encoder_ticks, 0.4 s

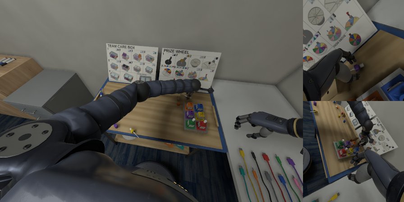R joints 110 83 -117 122 102 -47 -23, 430 -281 193, 0 0 -100, 57 82 0, 32, tips 15 23 124, 24 71 126, 6 70 125, -10 40 66, -21 39 59. L joints 68 -2 -85 48 36 -61 67, 688 -33 40, -1 0 -100, -100 -8 1, 39, tips 15 -20 124, 24 -73 126, 6 -74 125, -10 -40 66, -21 -39 60. Torso joints 721. Base. Head 23 53. Camera 119 29 625, 56 24 -79, 39 -92 0
3294,2989,711,3431,3204,1517,1783,32,15,23,124,24,71,126,6,70,125,-10,40,66,-21,39,59,2823,2028,1077,2591,2456,1353,2813,39,15,-20,124,24,-73,126,6,-74,125,-10,-40,66,-21,-39,60,721,0,0,2048,2309,2646

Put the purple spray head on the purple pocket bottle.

3294,2989,711,3431,3204,1517,1783,32,15,23,124,24,71,125,6,70,126,-10,40,65,-21,39,59,2813,2018,1074,2572,2443,1363,2822,16,15,-30,124,24,-63,125,6,-63,125,-10,-40,66,-21,-39,60,721,0,0,2048,2309,2646
